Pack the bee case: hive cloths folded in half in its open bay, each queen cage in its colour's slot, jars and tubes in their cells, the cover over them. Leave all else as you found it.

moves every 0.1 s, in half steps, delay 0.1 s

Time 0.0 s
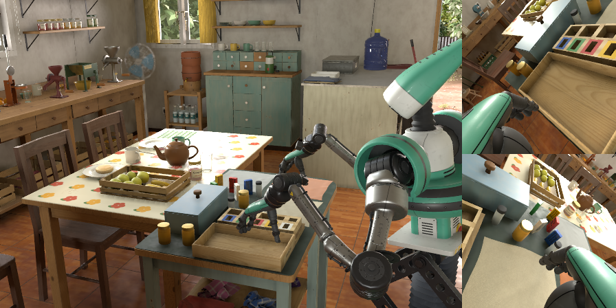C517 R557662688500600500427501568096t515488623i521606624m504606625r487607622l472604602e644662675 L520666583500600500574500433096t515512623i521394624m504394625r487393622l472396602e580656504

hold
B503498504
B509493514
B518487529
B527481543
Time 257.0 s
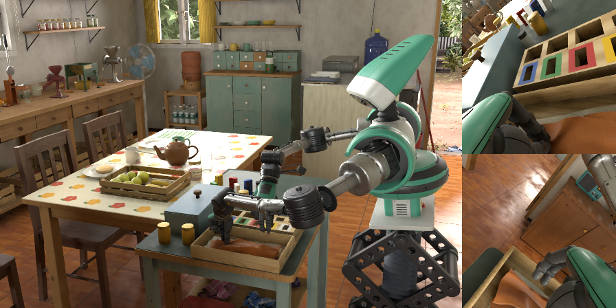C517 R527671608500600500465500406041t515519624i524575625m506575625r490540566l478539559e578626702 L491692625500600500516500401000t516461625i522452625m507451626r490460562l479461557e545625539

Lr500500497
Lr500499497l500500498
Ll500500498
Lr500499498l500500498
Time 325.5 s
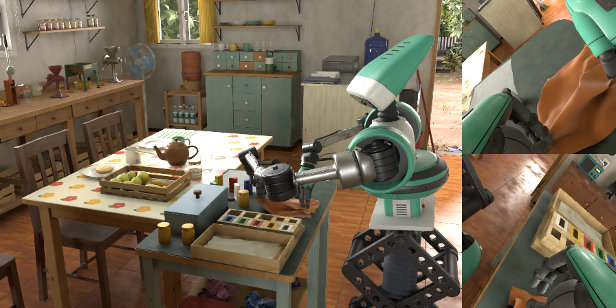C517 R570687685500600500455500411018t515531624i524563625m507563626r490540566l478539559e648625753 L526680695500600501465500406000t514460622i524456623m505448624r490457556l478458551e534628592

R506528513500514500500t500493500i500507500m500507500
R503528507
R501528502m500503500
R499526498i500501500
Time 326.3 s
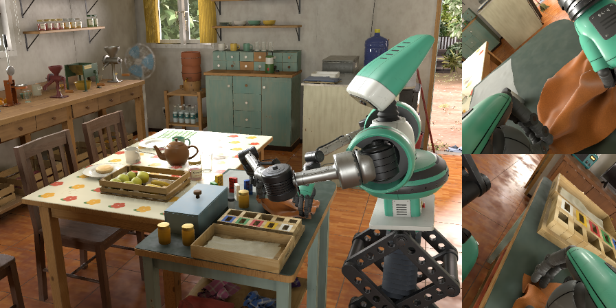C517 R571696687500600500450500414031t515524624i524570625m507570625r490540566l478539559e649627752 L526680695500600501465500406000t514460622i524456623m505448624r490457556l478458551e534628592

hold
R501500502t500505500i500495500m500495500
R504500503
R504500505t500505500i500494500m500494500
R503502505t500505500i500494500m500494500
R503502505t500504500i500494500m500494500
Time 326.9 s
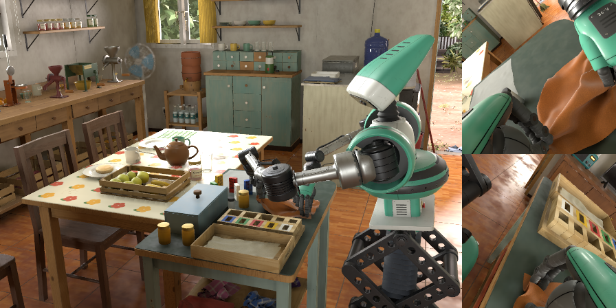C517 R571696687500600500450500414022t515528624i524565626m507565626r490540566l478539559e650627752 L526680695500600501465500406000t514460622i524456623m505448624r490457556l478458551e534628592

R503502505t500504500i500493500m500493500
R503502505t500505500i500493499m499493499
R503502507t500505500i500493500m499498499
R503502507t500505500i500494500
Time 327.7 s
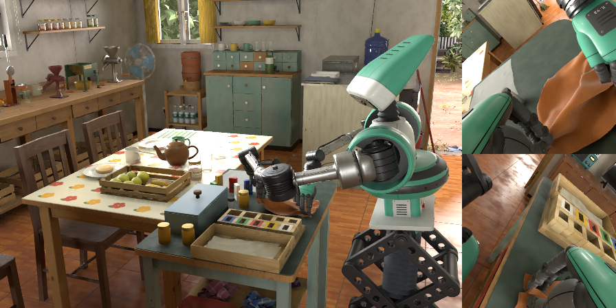C517 R572696689500600500450500414006t515537625i524556627m506561626r490540566l478539559e651626752 L526680695500600501465500406000t514460622i524456623m505448624r490457556l478458551e534628592

Rt500508499
Rt500507497i499493498m500497499
Rt501517493i497487496m500492497r500500498l501500498
Rt503525489i496483494m500488495r500500497
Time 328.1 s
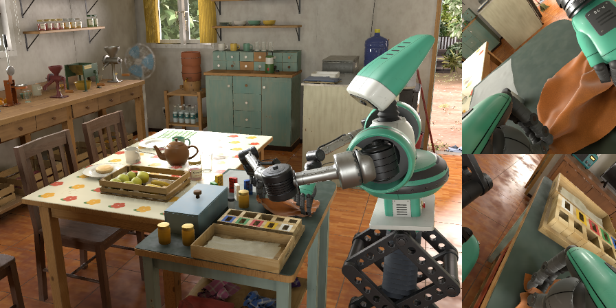C517 R572696689500600500450500414002t515541625i525556627m506560625r490540566l478539559e651626752 L526680695500600501465500406000t514460622i524456623m505448624r490457556l478458551e534628592

Rt503526488i495483493m499488495l501500497
Rm499490495r500500497
Ri496483493r500500497l501500498
R499502503500502500500l501500498
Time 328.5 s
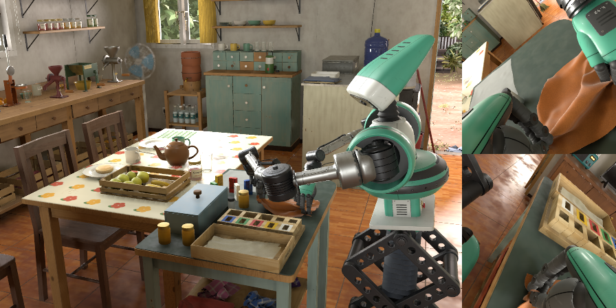C517 R572696689500600500450500413000t514543624i522555627m505557624r490540562l479539556e651626752 L526680695500600501465500406000t514460622i524456623m505448624r490457556l478458551e534628592

Rr500500497l500500498
Rl500500498
Rr500501497l500500498
Ri494485494l500501498
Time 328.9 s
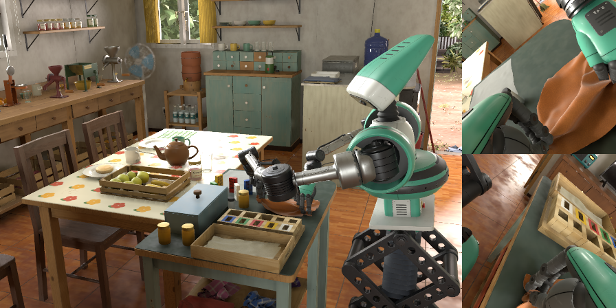C517 R572696689500600500449500414000t515544624i526553626m506557624r491540558l479540553e652626752 L526680695500600501465500406000t514460622i524456623m505448624r490457556l478458551e534628592

Rl500501498
R501496497r499501498
R500484496l500501499
R498474492500498500500t504524489r499501499
R497470490500496500500r500502499l500501499
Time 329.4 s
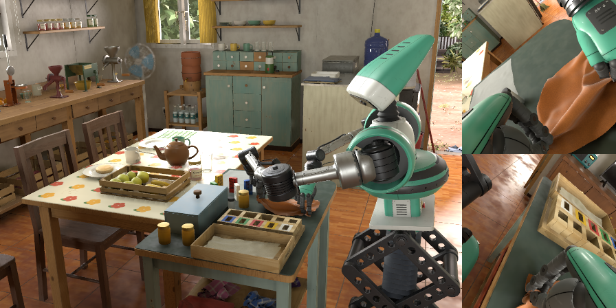C517 R572694688500600500449500414000t514544624i525552626m505557624r490541556l478541551e651625753 L526680695500600500465500406000t514460622i524456623m505448624r490457556l478458551e534628592

R496470487500494500500
R492470484500494500500
R491472482500494500500
R493474481500492500500
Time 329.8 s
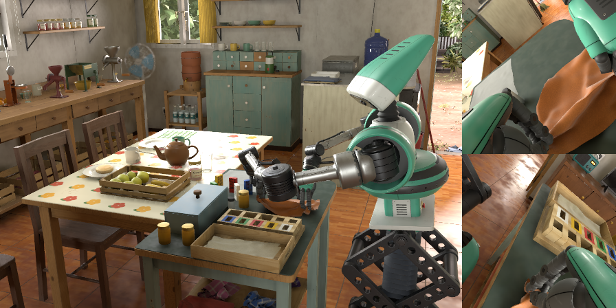C517 R571688686500600500453500412000t514544624i525552626m505557624r490543556l478542551e649625753 L526680695500600500465500406000t514460622i524456623m505448624r490457556l478458551e534628592

R496482487
hold
R499498498
hold
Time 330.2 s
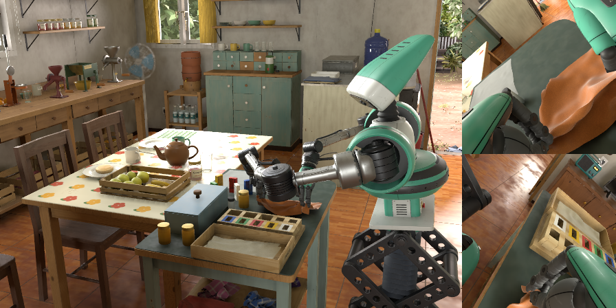C517 R570685683500600500455500411000t514544624i525552626m505557624r490543556l478542551e647626753 L526680695500600500465500406000t514460622i524456623m505448624r490457556l478458551e534628592

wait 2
R496490487500498500500 L496492491
R491478471 L493486481
R486470462500498500500 L488482475500498500500
R485468460500498500500e458502496 L486482471
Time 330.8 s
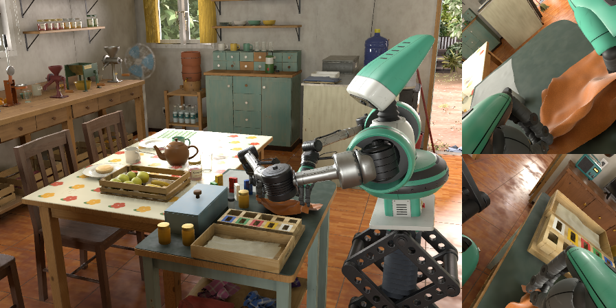C517 R569682680500600500456500410000t514544624i525552626m505557624r490543556l478542551e643627752 L525678692500600501466500406000t514460622i524456623m505448624r490457556l478458551e534628589

R484468459500496500500 L486478471500498500500
R484468459 L487478469
R484466457500498500500 L486476467500498500500
R483466455500496500500 L485476465
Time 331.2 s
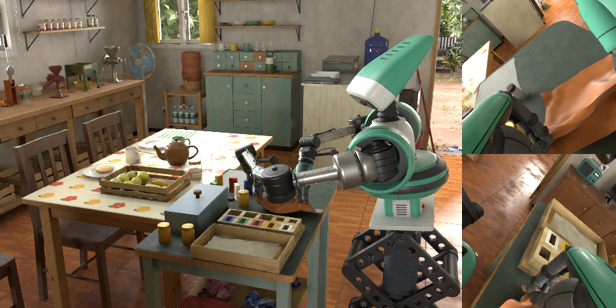C517 R565676671500600500458500409000t514544624i525552626m505557624r490543556l478542551e633628751 L522674686500600501467501406000t514460622i524456623m505448624r490457556l478458551e533626582

R482466453 L482474462499496498500
R484466452500496500500 L483472460
R483466451 L482470458498496501500e498480463
R480466450498498501500 L480470454498494501500
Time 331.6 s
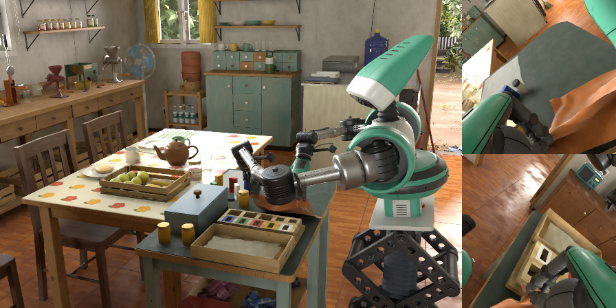C517 R562669662500600500461500408000t514544624i525552626m505557624r490543556l478542551e621629747 L518669678500600501469501405000t514460622i524456623m505448624r490457556l478458551e532624575

R480466450498498501500 L478468451500494500500
R482466449501496502500 L479468448500494500500
R481466447501496502500 L478466446500494500500
R480466445500496500500e441484466 L477464447499492498500
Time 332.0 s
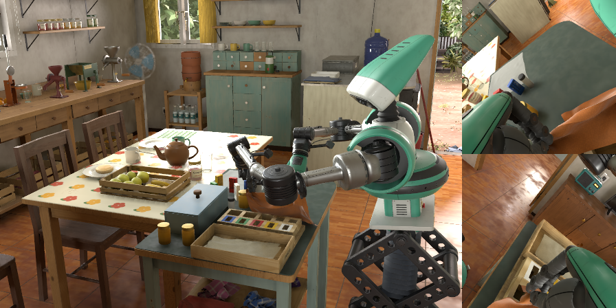C517 R558662651500600500463500407000t514544624i525552626m505557624r490543556l478542551e609628741 L514662668500600500473500404000t514460622i524456623m505448624r490457556l478458551e533621566

R479466448 L477464447499492498500
R479466448500498500500 L477464447500494500500
R479466448 L477464447500494500500
R478464446 L477464447498492501500
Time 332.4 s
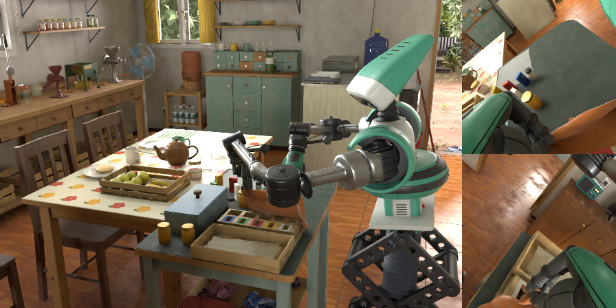C517 R553655640500600500465500406000t514544624i525552626m505557624r490543556l478542551e598624734 L509655657500600501478501402000t514460622i524456623m505448624r490457556l478458551e535618557

R478462446 L477464449498492501500e509478464
R479464448 L477464449500494500500
R480466450 L477464449500494500500
R478464451 L476466450499492498500
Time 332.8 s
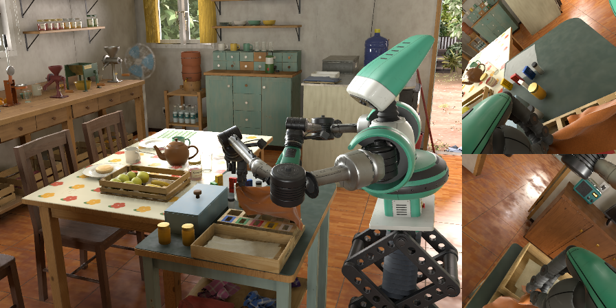C517 R548647629500600501465501406000t514544624i525552626m505557624r490543556l478542551e589621724 L504647646500600501483501401000t514460622i524456623m505448624r490457556l478458551e537615550

R476466450 L473468453499492498500
R471468454e469472455 L469468455500492500500
R468468458 L468466458500492500500
R467466458 L467466458498490501500
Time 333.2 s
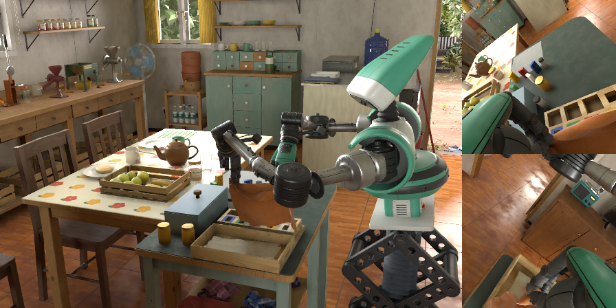C517 R543641619500600501465501406000t514544624i525552626m505557624r490543556l478542551e582615715 L498641636500600501489501401000t514460622i524456623m505448624r490457556l478458551e539613546

R468468458 L466470461498490501500
R467472460 L465472459500490500500
R467480460 L466478461500490500500
R469488459 L467486460500490500500
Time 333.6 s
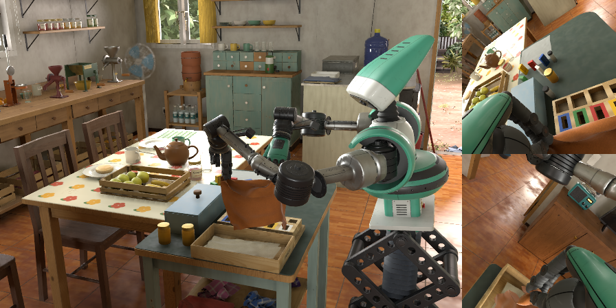C517 R536635611500600501465501406000t514544624i525552626m505557624r490543556l478542551e577611704 L491634628500600500496501400000t514460622i524456623m505448624r490457556l478458551e540611544

R473494458e489474459 L471496458498490501500e508492485
R475498457e491464462 L473500458498492501500e511492486
R478498455e494462461 L477498458500492500500
R482500458e495468462 L481498460500492500500
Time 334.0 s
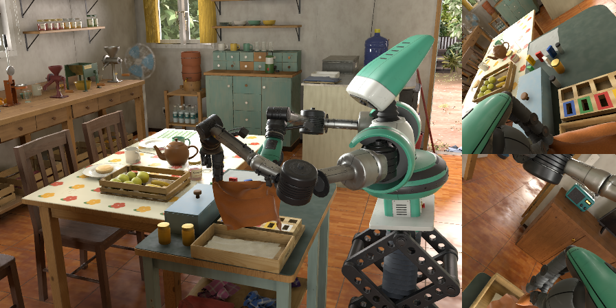C517 R530634602500600501465501406000t514544624i525552626m505557624r490543556l478542551e575605695 L484634619500600500503500400000t514460622i524456623m505448624r490457556l478458551e541610541

R490498474e498478477 L488500475
R496500491 L496500491
hold
hold
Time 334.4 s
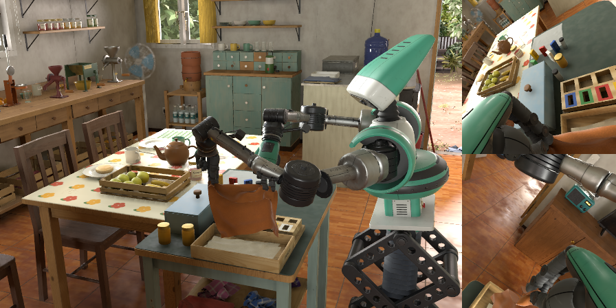C517 R528634597500600500465500406000t514544624i525552626m505557624r490543556l478542551e575602692 L482634615500600500506500400000t514460622i524456623m505448624r490457556l478458551e542609540

hold
hold
L500500500
hold
